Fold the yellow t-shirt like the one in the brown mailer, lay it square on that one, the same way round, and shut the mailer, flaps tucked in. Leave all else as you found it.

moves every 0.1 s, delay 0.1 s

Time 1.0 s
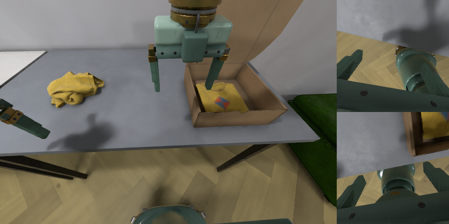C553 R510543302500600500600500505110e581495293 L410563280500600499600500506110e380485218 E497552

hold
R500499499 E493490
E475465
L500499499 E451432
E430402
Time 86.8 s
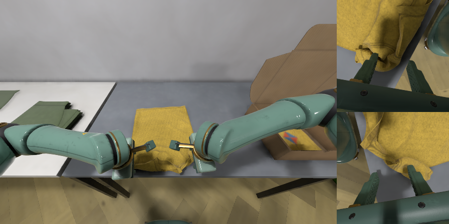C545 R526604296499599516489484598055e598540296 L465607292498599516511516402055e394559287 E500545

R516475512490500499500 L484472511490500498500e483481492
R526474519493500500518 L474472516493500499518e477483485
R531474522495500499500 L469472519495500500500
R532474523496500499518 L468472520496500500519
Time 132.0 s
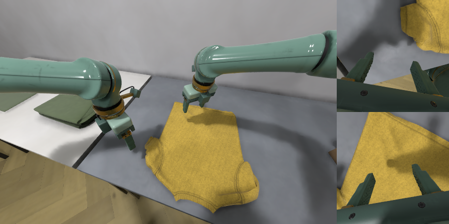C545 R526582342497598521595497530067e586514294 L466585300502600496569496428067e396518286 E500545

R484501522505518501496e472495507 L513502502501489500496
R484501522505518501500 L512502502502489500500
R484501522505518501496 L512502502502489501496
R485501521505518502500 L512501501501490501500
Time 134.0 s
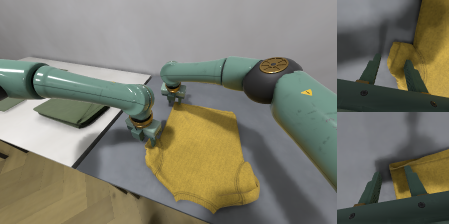C545 R510600370510594533596500471044e553530302 L480603308500600500590500456044e412525296 E500545

R500503499 L500503499
R500502500 L500503500
R500501500
hold
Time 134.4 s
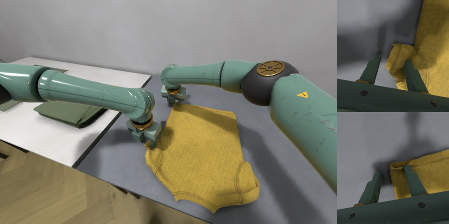C545 R510601370510594533596500471044e553531302 L480604308500600500590500456044e412526297 E500545

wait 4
R500501500
hold
hold
hold
R501500499500500500495 L501501499500500500495
R502500499500500500490 L502501499500500500490
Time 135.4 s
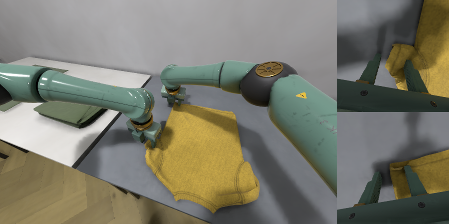C545 R510601370510594533596500471034e553531302 L480604308501600500590499456035e412526297 E500545

R503500499 L502501498
R503500499500500500495 L502501498500500501493
R503501499 L503500498
R502501499500500500495 L503500498501500500496
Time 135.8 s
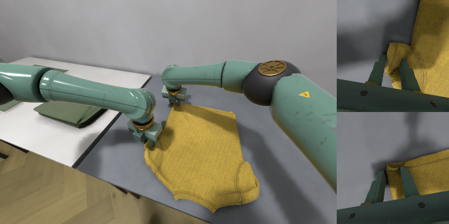C545 R511601370510594533596500471024e554530302 L481604307500600500590500456023e413526297 E500545

R502500499 L503501498
R503500499500500500494 L502501498500500500495
L503501498
R503501499500500500495e501497499 L503500498500500501495
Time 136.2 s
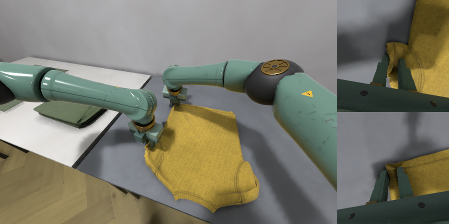C545 R512601370510594533596500471013e555530302 L482604307500600500590500456013e413526297 E500545

R503501499
R503500499500500501496 L502501499500500500496
R503501499 L503501498
R502501499500500500497 L503500498500500500497
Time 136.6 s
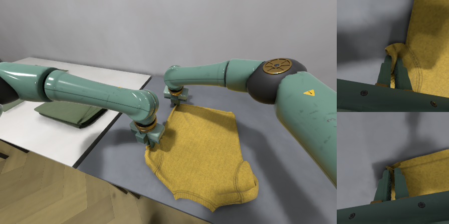C545 R513602369509594533596501471003e556529302 L483604306500600500590500456003e415526298 E500545

R503500499 L503500498
R503501499 L503501499
R503501499 L503500499
R503501499 L503500498
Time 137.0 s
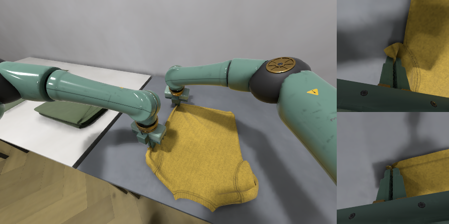C545 R514602369510594533596500471003e557529302 L484604306500600500590500456003e416526298 E500545

hold
hold
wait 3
R502498499 L502496499500499500500
R503495499 L504491498500498500500
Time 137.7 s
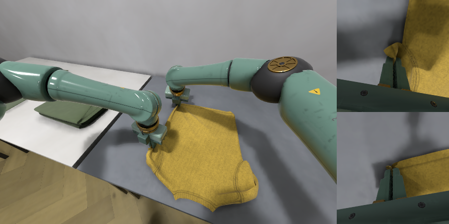C545 R515601369510594533596500471003e558528302 L485603305500600500590500457003e416525298 E500545

R503493500 L505488498
R503492499 L505487498500499500500
R503493499 L505487498500498500500
R503493499 L506488498
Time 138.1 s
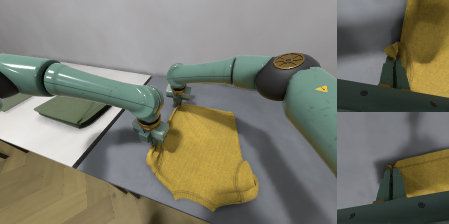C545 R516599369510594533596500471003e559526302 L487598305500600500591500460003e418521298 E500545

R504494499 L508489497500498500500
R504495498 L510490497500498500500
R505495498 L511490496500498500500
R506495499 L511490496500498500500
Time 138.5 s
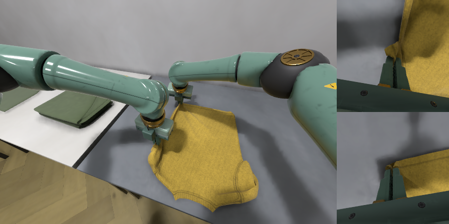C545 R518597368510594533596500471003e561525302 L491594304500600501592500462003e422518298 E500545

R505495499 L510491496500497500500
R505495498 L511491496500497500500
R505495498 L511490496
R506496498 L511491496500498500500
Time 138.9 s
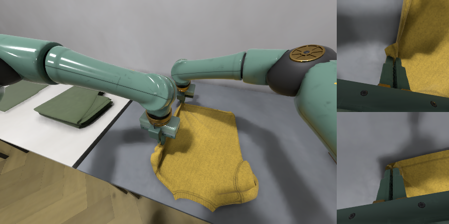C545 R520595368510594533596500471003e564523301 L496590302500600500594500465003e426515298 E500545

R506497498 L512494496
R507498498 L514497495500498499500
R507499497 L514499495500498499500
R507499497 L514499496500498500500
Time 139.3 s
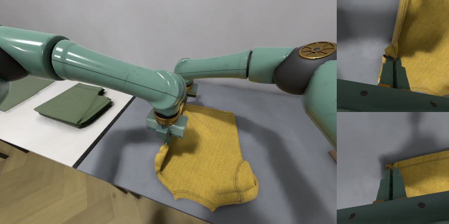C545 R523594367510594533596500471003e567522301 L501589301500600500595500468003e431513298 E500545

R507499497 L514499496500498500500
R508499498 L514499495500498500500
R508500497 L514499495500498500500
R507500497 L514499495500498500500
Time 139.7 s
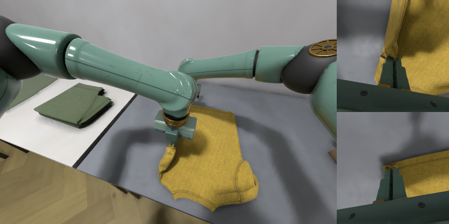C545 R526594366510594533596500471003e570521300 L507589299500600500596500471003e437512298 E500545

R506501498 L513502495
R505502498 L511506496500499499500
R505503498 L510508496500498499500
R505503498 L510508496
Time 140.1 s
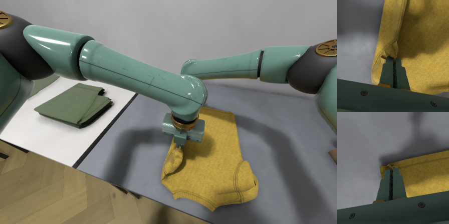C545 R528595365510594533596500471003e572521300 L512591298500600500596500473003e442513299 E500545

R505503498 L510508496500499500500
R505503498 L510508497500498500500
R504503498 L510508497
R504503498 L510507496500499500500
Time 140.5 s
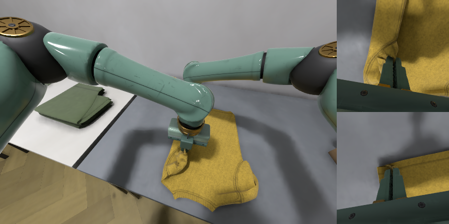C545 R530597365510594533596500471003e574522300 L516595296500600500597500475003e447515299 E500545

R504503498e502498499 L510507496500499500500
R505502498 L510507497500498500500
L506505498
R501500499
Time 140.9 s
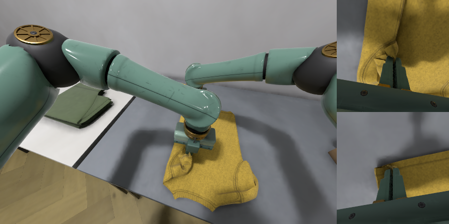C545 R532598364510594533596500471003e575521300 L519598295500600500597500477003e451517299 E500545

L500500499
L500499499
hold
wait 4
R503500499501500503500 L503500498e502504501
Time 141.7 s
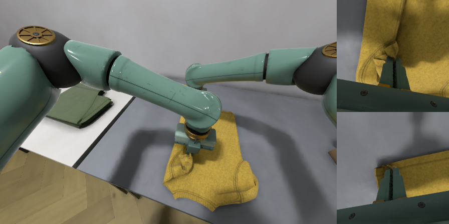C545 R532598364509594533596501471003e575521300 L520598295500600500597500477003e452517299 E500545

R506500498502500506500 L506501498
R508500497502500508500 L508502497
R507499497502500508500 L508502497
R506500497502500508500 L508502497
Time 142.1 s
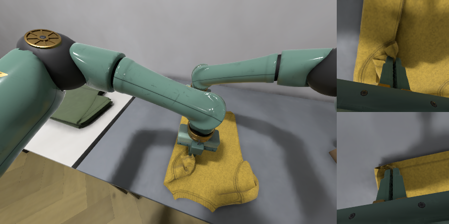C545 R535598363499593536595512471003e583522298 L523598294500600500597500477003e454518299 E500545

R506500498502500508500 L508502498
R506501498502500508500 L506502498
R505501497502500507500 L505503498
R504501498502500507500 L504503498
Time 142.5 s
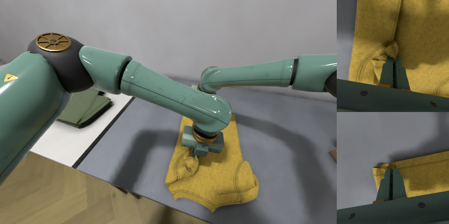C545 R537598363490592539593522472003e591523295 L525599294500600500597500477003e457519299 E500545

R503501498502500508500 L504504498
R504501498503500508500 L504504498
R504501498502500507500 L504503498
R503500499501500505500
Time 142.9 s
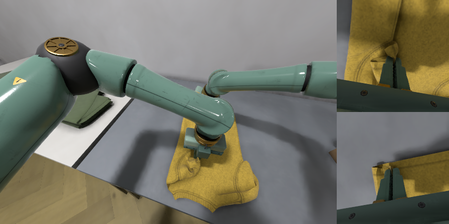C545 R538599362480589542590533473003e598526292 L527601293500600500597500476003e459521298 E500545

R501500499
hold
L500500499
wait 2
L500500500
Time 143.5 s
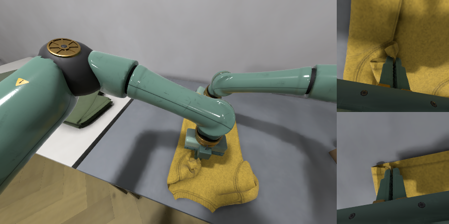C545 R539599362479588542590535473003e599527292 L527601293500600500597500477003e459521298 E500545

hold
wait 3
R500499499500500500506 L500500499500500500506
R501498499500500500513 L501500499500500500515
R502498499 L501499499
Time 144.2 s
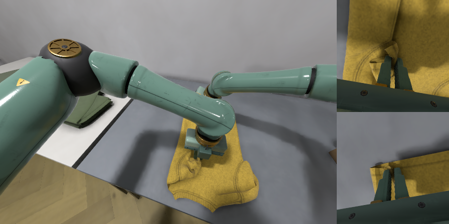C545 R539599362479588542590535473016e599526292 L527602293500600500597500476018e459521298 E500545

R502498499500500500508 L501499499500500500509
R502498499 L501499499
R502497499 L502498499
R504493498 L502493499
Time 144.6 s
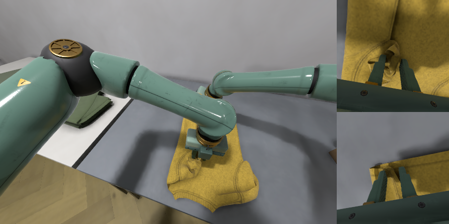C545 R540598362479588542590535473024e600526291 L528601293500600500597500476027e460521298 E500545

R505488498 L501488499500500500504
R506486497 L501486499
R506486497500500500504e504489495 L501486498
R506486498e504490495 L501486499
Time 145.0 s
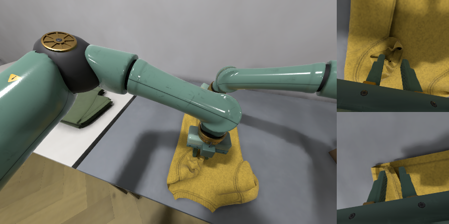C545 R542593361479588542590535473028e602523289 L529596292500600500597500476031e460518297 E500545

R508484496500500498509 L498484499500500500509
R513481488498500493500 L487478498500501500500
R518477479497500488509 L474471497500502500507
R521474474496500485500 L467467497501503500500
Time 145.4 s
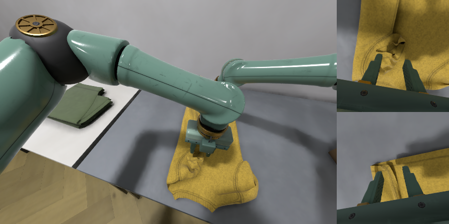C545 R548585355489591540593524472046e604517286 L522586292500600500597500475047e454511297 E500545

R522474473495500484509 L466467496500503500508
R522475473495500484500 L467467496
R521476475495500485500 L469469497500502501500
R513484483497501490500 L479480498
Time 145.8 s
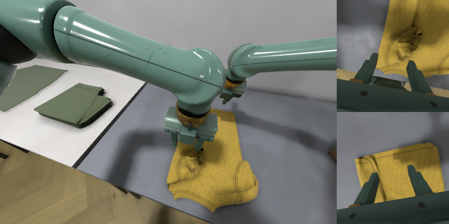C545 R556576345506594534596504472055e605506281 L510574291501600501596500472055e439502294 E500545

R505493493
R501499499499500499500
R501500500
L500499499
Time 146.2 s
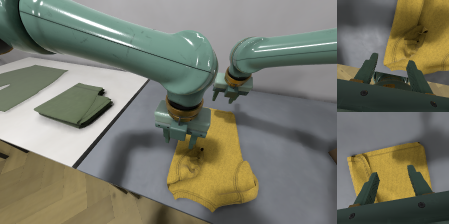C545 R557574344509594533596500471055e605505280 L508572291500600500596500471055e437501294 E500545

hold
hold
B500500497
B500501488
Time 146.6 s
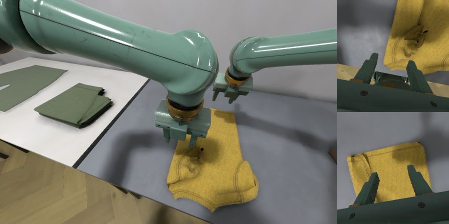C545 R558574344510594533596500471055e605505280 L508572291500600500596500471055e437501294 E500545

B500502475
B500503461
B499504448
B499505438
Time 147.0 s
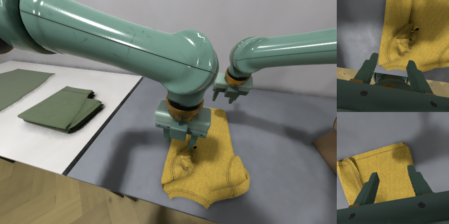C545 R558574344510594533596500471055e605505280 L508572291500600500596500471055e437501293 E500545

B499506431
B500506426
B500506423
B500506423
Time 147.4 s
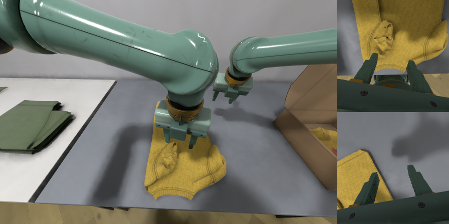C545 R558574344509594533596500471055e605505280 L508572291500600500596500471055e437501293 E500545

B499505426
B499505432
B500505440
B500504451
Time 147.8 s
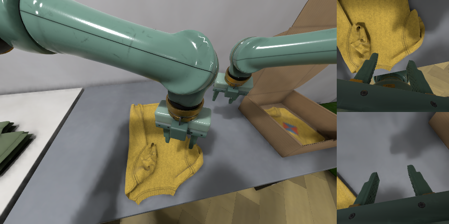C545 R557574344509594533596501471055e605505280 L508572291500600501596500471055e437501294 E500545

B500503464
B499502477
hold
hold
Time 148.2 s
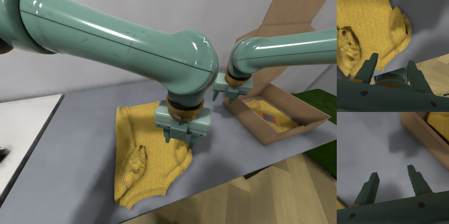C545 R557574344509594533596501471055e605505280 L508572291500600501596500471055e437501294 E500545

hold
hold
hold
R492501488497497500500 L489503496500493500500
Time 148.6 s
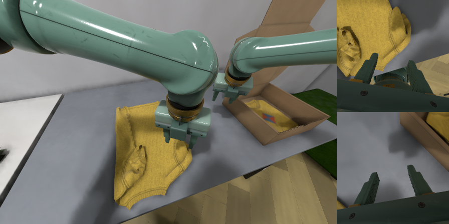C545 R557574344509594533596500471055e605505280 L508572291500600501596500471055e437501294 E500545

R483504477494493500500 L479507493500485500497
R479505472493492500500 L474509492500481500500
R480505472493492501500 L474509491500481500500
R480505472493492501500 L474508492500482500500
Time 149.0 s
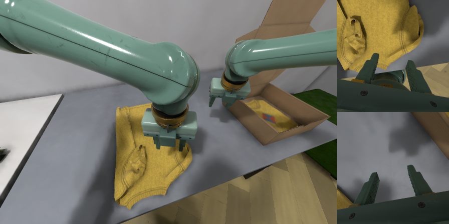C545 R549577332505597524599499483055e604504280 L497576288500600501600500499052e429498291 E500545

R480505472493492501500 L474508492499482500500
R479504472493492501500 L474509492499482500500
R480505472493492501500 L474509492500482500500
R481505472493492500500 L475508492500482500500
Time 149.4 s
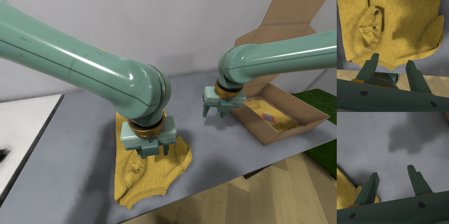C545 R541579322503599516600499493055e601503282 L487580285500600500598500522052e420497288 E500545

R480504471493492500500 L475508492500482500497
R480504472493492501500 L474509491500481500497
R480504472493492501500 L474509492500481500500
R481504472492492501500 L474509492499482501500
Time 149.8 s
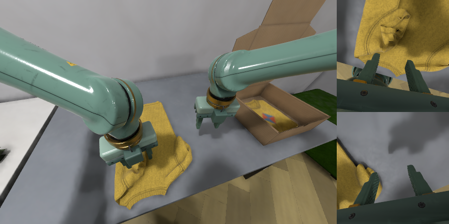C545 R532581309501600506600499507055e597502284 L475584281501600500586499550049e411495284 E500545

R482504473493492501500 L476508493499483501500
R488503483496495500500 L485505495500489500500
R495501494498498500500
hold
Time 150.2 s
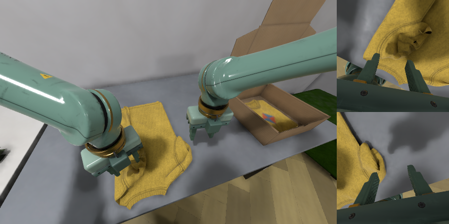C545 R528582303500600500599499513055e593503286 L470586280501600500579499561049e406495281 E500545

hold
hold
R500499499
L499505503500501500496e499507504
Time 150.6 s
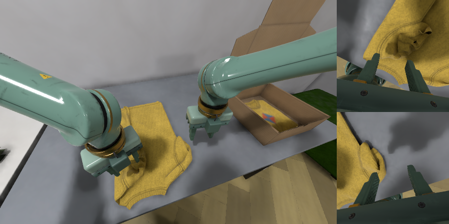C545 R528582303500600500599500513055e593503286 L470586280500600500579500561049e406495281 E500545

L498516510500502500500e498516510
L497524516500502500496e499523514
L497526518500502500500
L497521514
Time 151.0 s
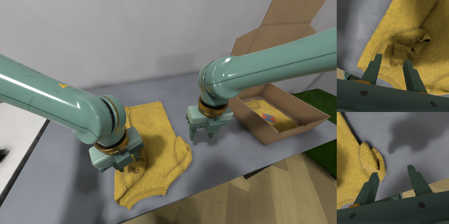C545 R528582303500600500599500513055e593503286 L469594285500600500581500559041e406503286 E500545

L499515506
L500510501
L500508499
L500507499
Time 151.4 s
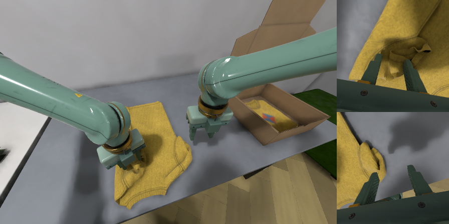C545 R528582303500600500599500513055e593503286 L469600287500600500581500558041e406507288 E500545

L500508500
L500506500
hold
L500500499
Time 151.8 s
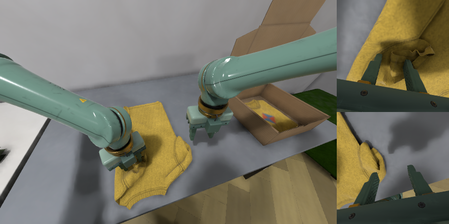C545 R528582303500600500599500513055e593503286 L469602287500600500581500558041e407509289 E500545

hold
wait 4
L501500500500501500492
L501500501500501500490
L502499501500500500495
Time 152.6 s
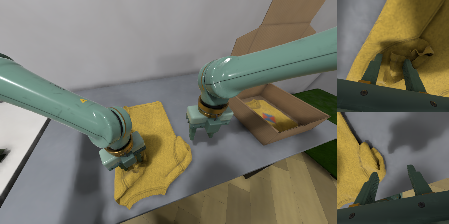C545 R528582303500600500599500513055e593503286 L469602287500600500582500558031e407509290 E500545

L502499501500500500490
hold
L501500500500500500495
L502500501
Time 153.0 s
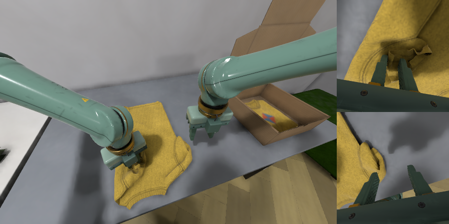C545 R528582303500600500599500513055e593503286 L470602288500600500582500558016e408509290 E500545

L502499501500500500494
L502499501
L501499501500500500497
L502500500
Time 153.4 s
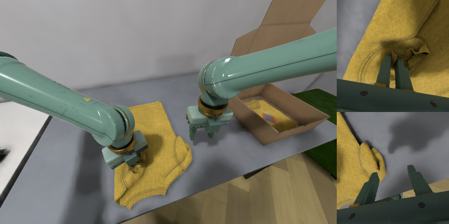C545 R528582303500600500599500513055e593503286 L470602288500600500582500558005e408509290 E500545

L502500500501500500495
L502500501
L501499501500500500500
hold
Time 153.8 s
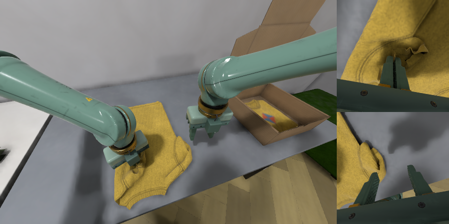C545 R528582303500600500599500513055e593503286 L471602289500600500582500558002e409509291 E500545

hold
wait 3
L502496499
L504492499500502500500
L504489499
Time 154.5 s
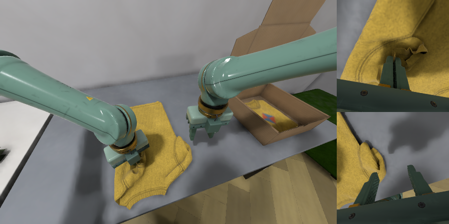C545 R528582303500600500599500513055e593503286 L472601289500600500582500557002e410508290 E500545

L504490499500502500500
L504490499500503500500
L505490499
L507494500
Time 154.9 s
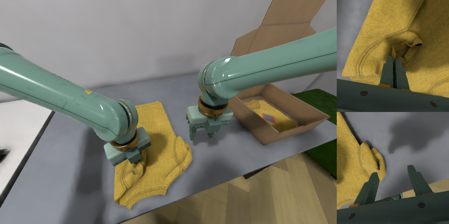C545 R528582303500600500599500513055e593503286 L474597289500600500584500554002e411505289 E500545

L509499499500501500500
L510501499
L511501500
L511501500
